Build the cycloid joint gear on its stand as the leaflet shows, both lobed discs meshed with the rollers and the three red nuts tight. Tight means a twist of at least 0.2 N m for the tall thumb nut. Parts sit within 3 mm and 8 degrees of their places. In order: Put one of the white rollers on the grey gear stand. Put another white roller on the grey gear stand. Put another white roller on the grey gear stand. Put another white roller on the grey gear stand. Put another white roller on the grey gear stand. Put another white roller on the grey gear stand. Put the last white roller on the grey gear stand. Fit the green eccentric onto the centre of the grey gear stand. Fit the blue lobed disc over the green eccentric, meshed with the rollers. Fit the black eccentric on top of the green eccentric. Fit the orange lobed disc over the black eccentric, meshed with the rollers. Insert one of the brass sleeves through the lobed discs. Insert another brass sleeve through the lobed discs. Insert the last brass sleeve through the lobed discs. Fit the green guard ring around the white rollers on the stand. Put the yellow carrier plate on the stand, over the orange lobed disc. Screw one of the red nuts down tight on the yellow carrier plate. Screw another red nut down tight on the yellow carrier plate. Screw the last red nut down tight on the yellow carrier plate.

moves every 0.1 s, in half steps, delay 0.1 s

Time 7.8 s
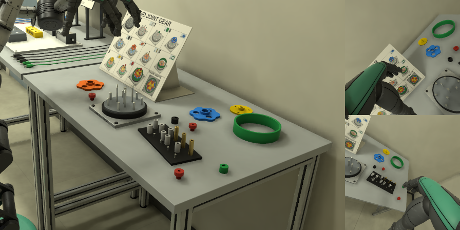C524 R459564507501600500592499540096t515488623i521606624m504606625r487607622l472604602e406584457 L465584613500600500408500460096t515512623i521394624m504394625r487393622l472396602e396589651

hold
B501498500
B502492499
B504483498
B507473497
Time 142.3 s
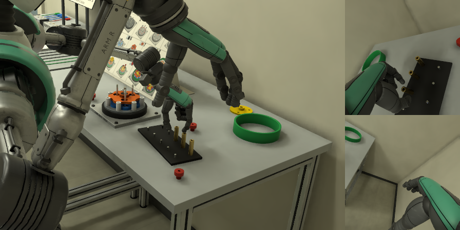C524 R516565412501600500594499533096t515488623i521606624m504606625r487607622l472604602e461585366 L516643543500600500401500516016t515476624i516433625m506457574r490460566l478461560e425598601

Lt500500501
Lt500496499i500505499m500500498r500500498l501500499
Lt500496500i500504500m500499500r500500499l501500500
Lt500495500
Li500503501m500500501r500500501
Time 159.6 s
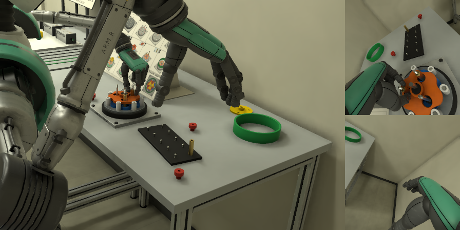C524 R516564412501600500594499533096t515488623i521606624m504606625r487607622l472604602e461585366 L477636596500600499420501559013t515473624i515435625m507455564r490458557l478458553e377580608

L502494500m499501507r500502506
L502464498m499500505r500501505l500500502
L506434489l500500502
L523430464500496500500m500500502r500500502
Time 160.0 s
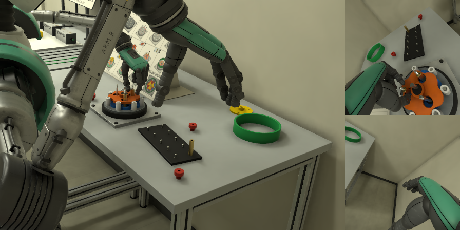C524 R516564412501600500594499533096t515488623i521606624m504606625r487607622l472604602e461585366 L478632595500600499420501559013t515473624i515434626m506457573r490460564l478460558e377580608

L541446439500492500500
L554474418500490500500e554516510
L559498412500488500500
L562512407500488500500
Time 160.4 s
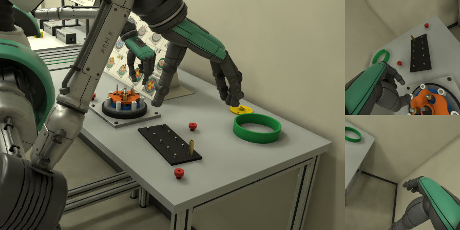C524 R516564412501600500594499533096t515488623i521606624m504606625r487607622l472604602e461585366 L486623583500600499417501555013t515473624i515434626m506457574r490460566l478460559e387583610

L560516407500488500500
L560516405500488500500
L560516407500488500500e588520490
L560516407500488498500
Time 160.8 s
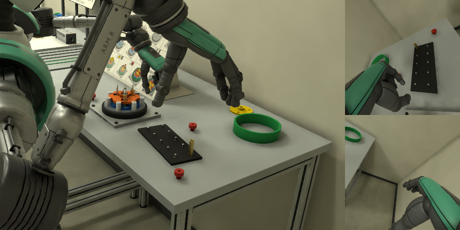C524 R516564412501600500594499533096t515488623i521606624m504606625r487607622l472604602e461585366 L499626564499600499412500548013t515473624i515434626m506457574r490460566l478460559e405588609

L560516407502488498500
L560516407502488500500
L560516407500488500500
L560516407500488500500
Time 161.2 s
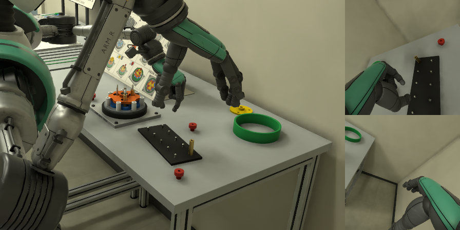C524 R516564412501600500594499533096t515488623i521606624m504606625r487607622l472604602e461585366 L511629545499600500408499540013t515473624i515434626m506457574r490460566l478460559e424593603

L560518407500488498500
L557516414502488498500e582508442
L549514425500490498500e568504446
L529508455500494500500
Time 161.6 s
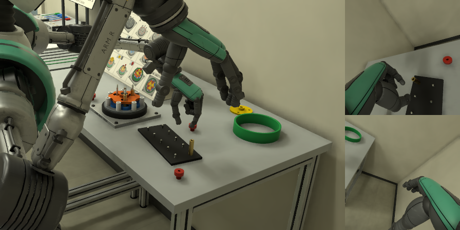C524 R516564412501600500594499533096t515488623i521606624m504606625r487607622l472604602e461585366 L524633527500600500406500533013t515473624i515434626m506457574r490460566l478460559e441595592

L511506482
hold
hold
L498500502
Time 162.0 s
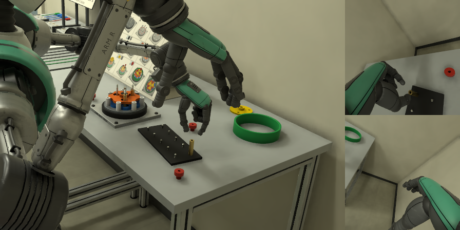C524 R516564412501600500594499533096t515488623i521606624m504606625r487607622l472604602e461585366 L526634523499600500405499531013t515473624i515434626m506457574r490460566l478460559e443595590

hold
L500512502
L498534502
L498548502
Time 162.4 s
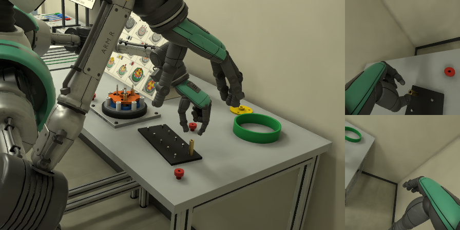C524 R516565411501600500594499533096t515488623i521606624m504606625r487607622l472604602e461585366 L526635523500600500405500531013t515473624i515434626m506457574r490460566l478460559e443596590

L498544502
L500528500
L500512500
hold
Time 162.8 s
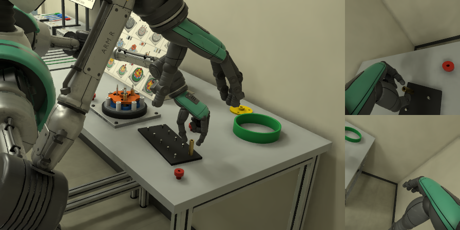C524 R516565412501600500594499533096t515488623i521606624m504606625r487607622l472604602e461585366 L526643523499600500405499531013t515473624i515434626m506457574r490460566l478460559e442599590

hold
Lt500498501i500503500
L500500500t500496500i501505500
Lt500496500i501506500
Lt500495500i501506500
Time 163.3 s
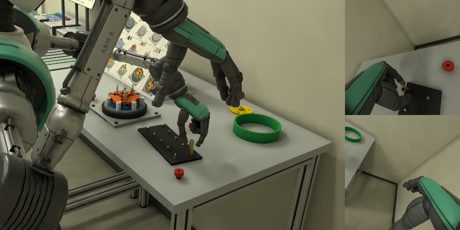C524 R516564412501600500594499533096t515488623i521606624m504606625r487607622l472604602e461585366 L526643523500600500405500531009t515471624i516437626m506457574r490460566l478460559e442599590

Lt500496500i500506500
Lt500496500i500506500
Li500503500
Lt500496499i501505498
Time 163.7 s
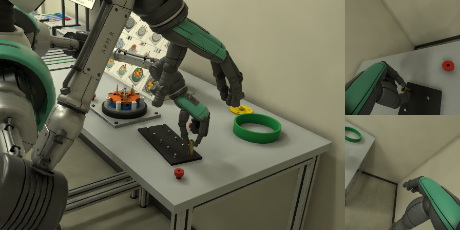C524 R516564412501600500594499533096t515488623i521606624m504606625r487607622l472604602e461585366 L526643523500600500405500531003t515467625i516442626m506457574r490460566l478460559e442599590

Lt501491497i502509496m500500498r500500498l501500498
Lt501488496i502511495m500500497r500500497
Lm500500497l501499497
Lm500500497r500500497
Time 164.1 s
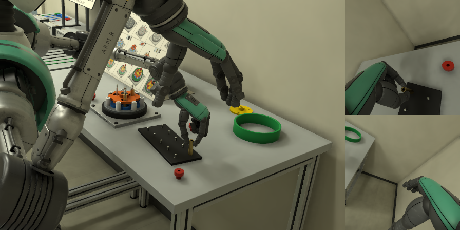C524 R516565412501600500594499533096t515488623i521606624m504606625r487607622l472604602e461585366 L526643523499600500405500531001t515466624i516443625m506457572r490460564l479460557e442599590

Li502511497m500500497r500500497l500500498
Lm500500497l500500498
L498496500m500500497r500500497l500500498
L498480500500498498500
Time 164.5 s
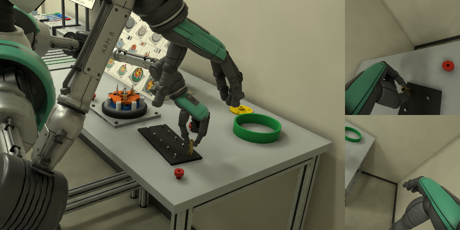C524 R516565412501600500594499533096t515488623i521606624m504606625r487607622l472604602e461585366 L526643523500600500405500531001t515466624i517443626m506457568r490460561l479460555e442599590

L495460507500496498500m500500497r500499497l500499498
L475450530500482500500
L452450554500466502500e462472539
L437458573500454500500t502489497m500499498r500499499l500499498
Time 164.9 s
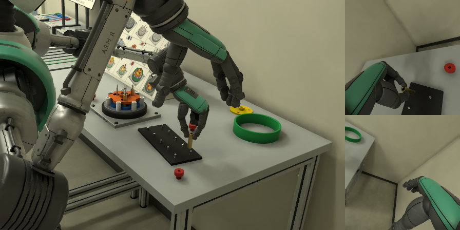C524 R517565411500600500594499533096t515488623i521606624m504606625r487607622l472604602e461585366 L523636527500600500403500523001t515466624i517443626m506457565r490459558l478459552e438596594

L432466580500448500500
L428474584500446502500
L428474584500446502500m500499499r499499499
L428476582500446502500
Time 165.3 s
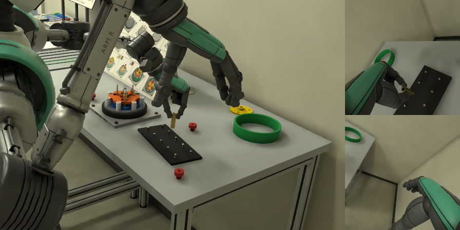C524 R516565412501600500594499533096t515488623i521606624m504606625r487607622l472604602e461585366 L509629543501600499401501487001t515466624i517443626m506455563r490458557l478458551e424592603

L428476582500446502500e436476529
L428476584501446504500e437474524
L428474584501446504500e436474520
L428474584500446502500
